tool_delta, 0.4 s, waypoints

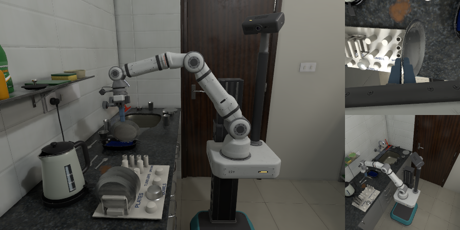R -255 325 1027, 7 98 -17, -4 18 98, 4. Base. Camera 1419, 0 29 96, 100 2 0

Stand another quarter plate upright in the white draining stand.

R489348511519498508501 B500500500
